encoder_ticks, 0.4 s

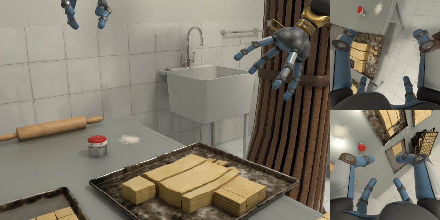R joints -20 62 36 46 -4 -88 -21, 955 -10 1295, 22 44 -87, 91 23 35, 90, tips 0 -55 179, 54 0 179, 0 54 179, -55 0 179. L joints 9 -23 13 128 35 -81 42, 475 277 1100, 52 -34 -79, -51 -86 4, 195, tips 0 110 179, 110 0 179, 0 -110 179, -110 0 179. Torso joints 707. Camera 1339 968 1292, -54 -80 -27, -82 57 -2
1817,2752,2458,2570,1998,1041,1807,90,0,-55,179,54,0,179,0,54,179,-55,0,179,2148,1784,2201,3500,2451,1129,2523,195,0,110,179,110,0,179,0,-110,179,-110,0,179,707

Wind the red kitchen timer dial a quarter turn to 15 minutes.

1813,2757,2473,2568,1986,1041,1802,90,0,-55,179,55,0,179,0,55,179,-54,0,179,2148,1786,2201,3503,2450,1124,2526,195,0,110,179,110,0,179,0,-110,179,-110,0,179,697
